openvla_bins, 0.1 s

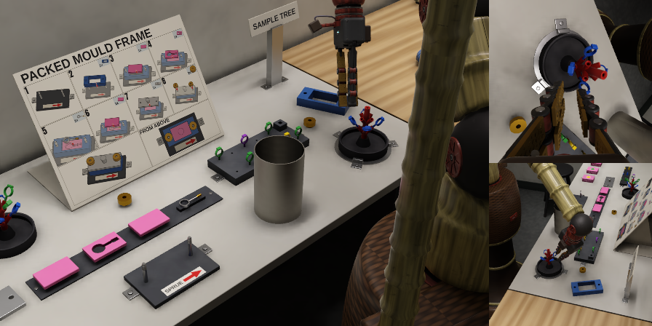R 243 -150 1613, 3 99 10, 13 9 -99, 18. Camera 1739, -1 -81 -59

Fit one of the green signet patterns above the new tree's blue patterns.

120 130 127 137 118 125 34
